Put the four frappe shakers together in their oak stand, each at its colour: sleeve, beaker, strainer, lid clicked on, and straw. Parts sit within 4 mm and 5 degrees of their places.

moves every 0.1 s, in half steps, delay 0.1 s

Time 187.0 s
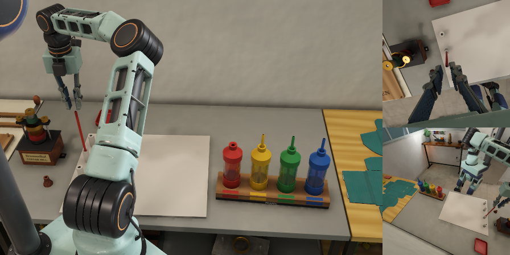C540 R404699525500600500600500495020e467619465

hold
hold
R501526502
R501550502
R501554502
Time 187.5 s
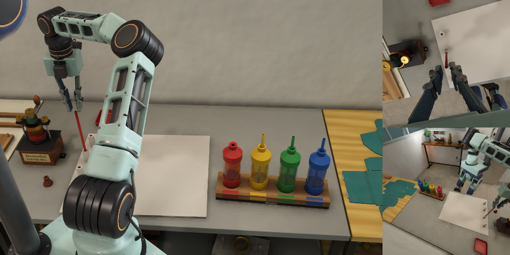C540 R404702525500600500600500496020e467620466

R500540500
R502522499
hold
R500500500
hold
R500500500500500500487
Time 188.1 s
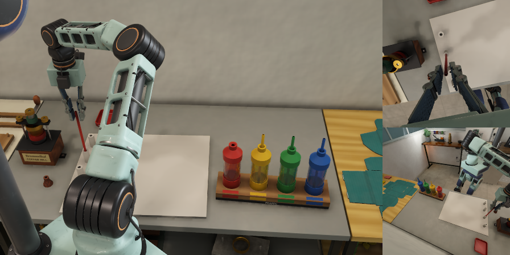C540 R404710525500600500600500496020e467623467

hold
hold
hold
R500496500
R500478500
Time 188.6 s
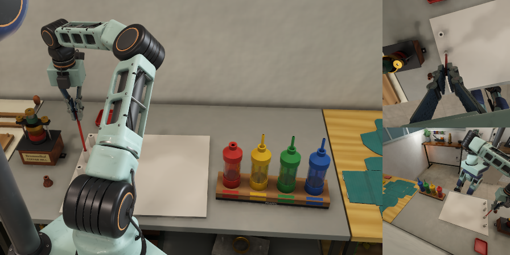C540 R404710525500600500600500496007e467623467

R500454500e500486493
R500426500e500476488
R504408500500502500500e497466483
R519402496e507458475
R538406490500504500500e521458472
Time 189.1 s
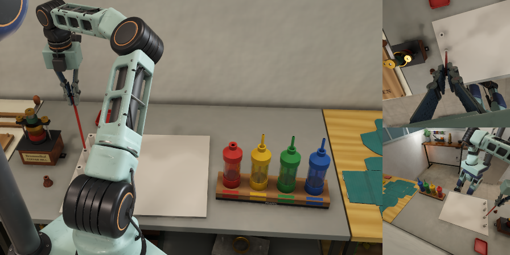C540 R405689524500600500600500495007e468615463

R561418485500506500500
R579434482500506500500
R591446477499506498500
R594458475497508499500e561470453
R597464476498508501500e563476449
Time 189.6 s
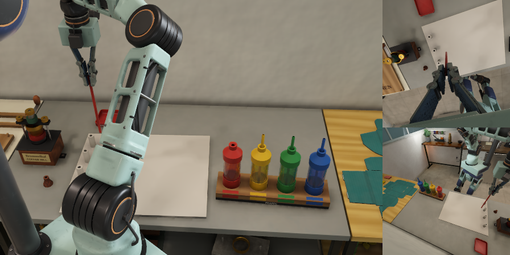C540 R427672519500600501599500489007e482604451

R599468475500508500500e558478448
R600468472499508498500e554478445
R598468473497510499500e547480445
R601468474497510499500e544482444
R596468474499508498500e538486446
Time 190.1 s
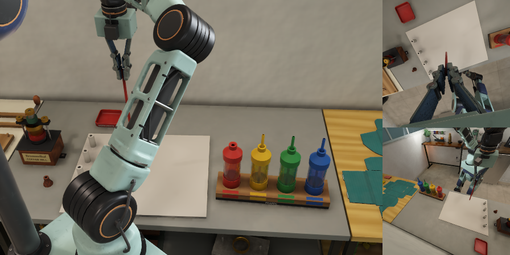C540 R454663511500600500598500481007e497598435

R596466474499510498500e533488446
R598466473499510498500e532490447
R598466473500508500500e529492451
R599466475500508500500e526494453
R598466473499510498500e523496459
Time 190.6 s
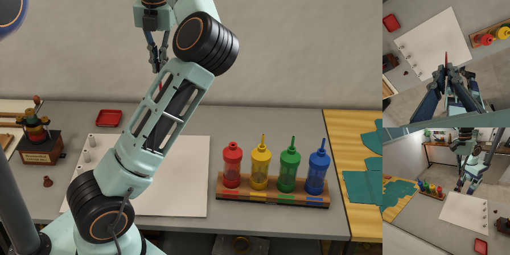C540 R480654504500600501596501473007e506595420

R598470473499510498500
R598476473497508499500
R602480473499508498500
R602490473500508500500e524510470
R600504472500506500500e531518473
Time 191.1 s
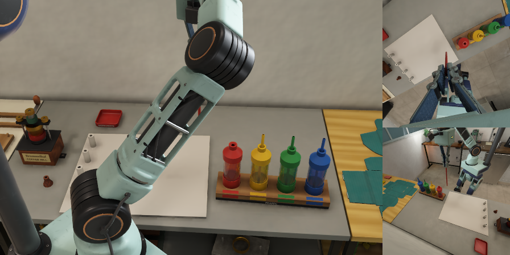C540 R507647496499600501594501465007e512596410

R597530476499506498500e532522475
R583550480499506498500e530522476
R556556486e526520480
R528546493e518514487
R510524497e508506493
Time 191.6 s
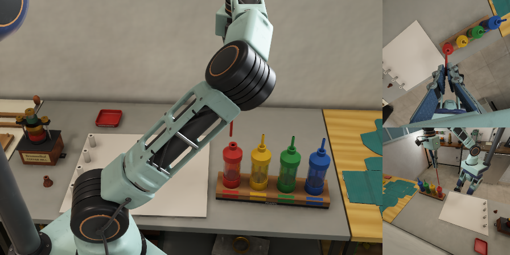C540 R526658491499600500592501461007e519601405

R502508499e501502497
Re499500498
R498500501500502500500
hold
hold
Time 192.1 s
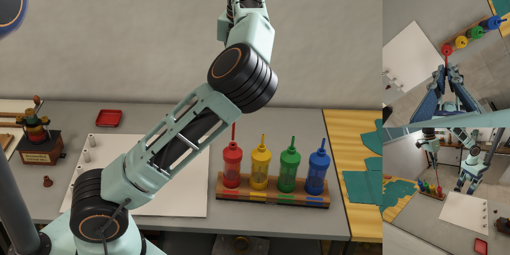C540 R526659491500600500592500460007e519602404

R501512497
R502524496
R502534496
R500538500
R500550500e515518498
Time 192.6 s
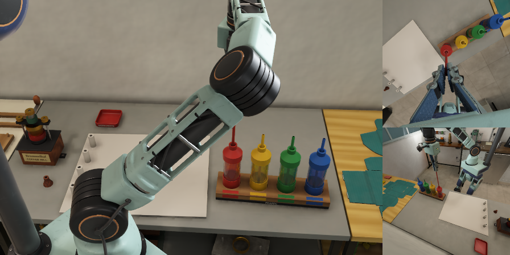C540 R527665490500600500592500461007e520602403

R501566502e519524501
R501588502499500498500e523530503
R499602503e523534508
R497610502e524538509
R498604501500500500500e522538510
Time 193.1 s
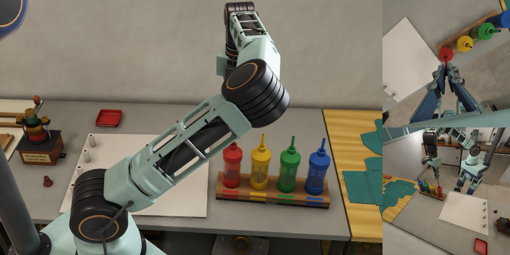C540 R527691491501600499592499461007e527611405

R500584500e518532511
R500564500e514526508
R500540500
R500524500500500500500
hold
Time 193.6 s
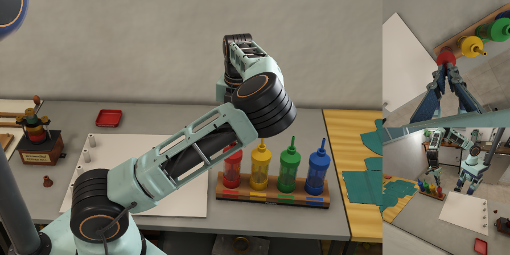C540 R527706491501600499592499461007e530618407

R500502500
hold
hold
R500500500500500500533
hold
hold
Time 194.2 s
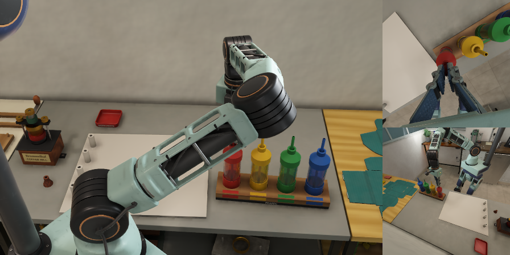C540 R527707491501600499592499461018e530618407

hold
hold
hold
R500488500
R500468500
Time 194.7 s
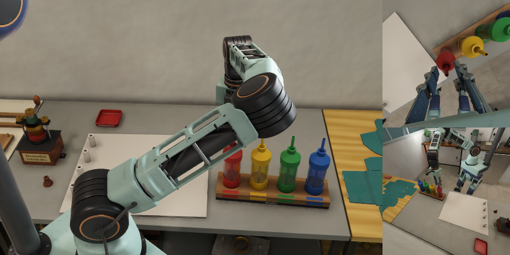C540 R527706491501600499592499461040e530617407

R499444498
R498422497e486470487
R491416484e484466477
R479424468e482460464
R471442459e480462458
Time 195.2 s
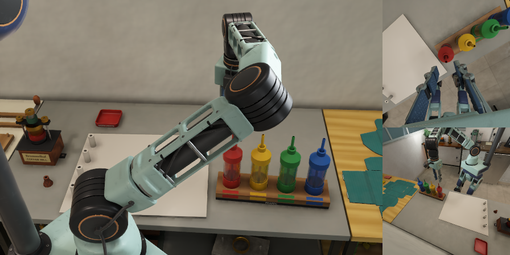C540 R525689488501600499592499461040e527611403

R471460459e484470461
R478480471
R490494487
hold
hold
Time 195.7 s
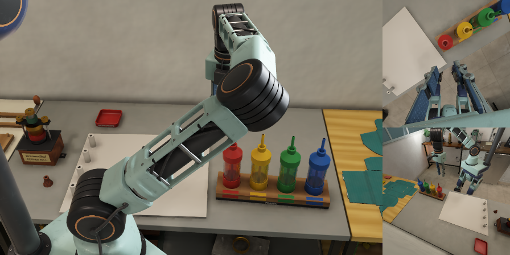C540 R520681481501600499592499461040e523604395

hold
hold
hold
hold
hold
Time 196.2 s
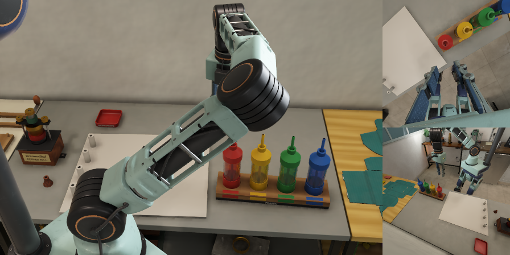C540 R520681481501600499592499461040e523604395

hold
hold
hold
hold
hold
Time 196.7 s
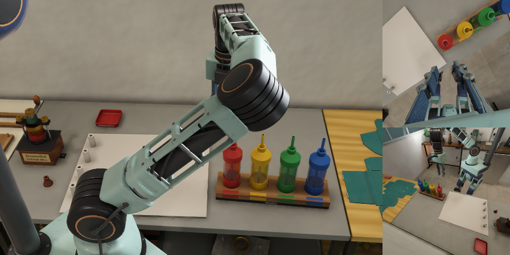C540 R520681481501600499592499461040e523604395

done
